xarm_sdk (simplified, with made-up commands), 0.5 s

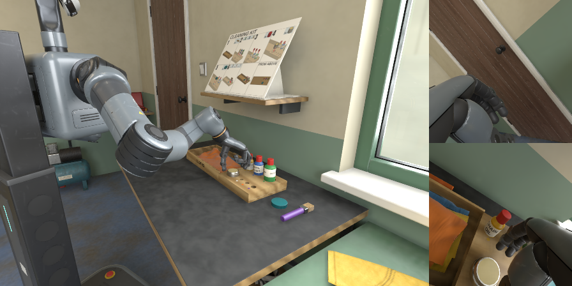R 413 -437 74, 0 0 -100, 79 -61 0, 64, tips 16 6 124, 27 87 125, 6 87 125, -13 41 67. L 432 262 93, 47 18 -86, -81 -30 -50, 25, tips 17 -26 123, 25 -67 124, 6 -67 124, -14 -67 121. Camera -308 -841 417, 79 54 -29, 56 -83 -1
right.set_servo_cartesian([413.4, -436.5, 73.9, -179.8, -0.1, 52.5])
right.set_gripper_position(570)
right.move_thumb(16.3, 6.2, 123.8)
right.move_index(27.2, 86.7, 124.9)
right.move_middle(5.6, 87.5, 124.8)
right.move_ring(-13.1, 40.5, 66.8)
left.set_servo_cartesian([432.0, 262.0, 93.5, -149.8, 0.2, -69.6])
left.set_gripper_position(221)
left.move_thumb(16.9, -25.9, 123.4)
left.move_index(25.4, -67.5, 124.4)
left.move_middle(5.6, -67.4, 124.4)
left.move_ring(-14.4, -67.4, 120.8)

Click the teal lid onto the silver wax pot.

right.set_servo_cartesian([387.7, -500.2, 82.6, -180.2, 0.0, 52.6])
right.set_gripper_position(576)
right.move_thumb(16.4, 5.7, 123.7)
right.move_index(27.3, 86.1, 124.9)
right.move_middle(5.6, 87.7, 124.8)
right.move_ring(-13.1, 40.5, 66.9)
left.set_servo_cartesian([431.9, 261.7, 93.7, -149.8, 0.2, -69.6])
left.set_gripper_position(220)
left.move_thumb(17.0, -25.6, 123.7)
left.move_index(26.0, -68.0, 124.8)
left.move_middle(5.6, -67.8, 124.3)
left.move_ring(-14.3, -67.7, 120.9)
